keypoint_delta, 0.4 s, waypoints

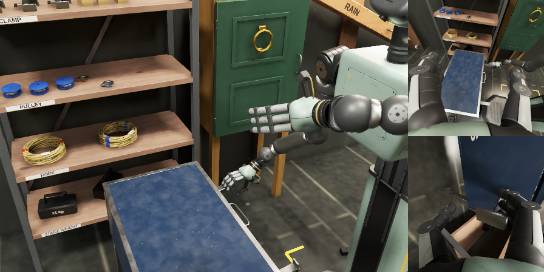R 139 1153 1479, -68 66 -31, -60 -75 -28, 82, tips 0 -48 145, 23 46 147, 0 51 147, -23 51 147. L 186 429 856, -46 40 79, 86 -1 50, 126, tips 0 76 145, 23 -74 147, 0 -74 147, -23 -74 147. Camera 1761, 0 50 87, 100 0 0

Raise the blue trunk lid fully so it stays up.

R520486448498492485511506491t500511500i500482500m500500500r500499500 L500500499501500501501500501
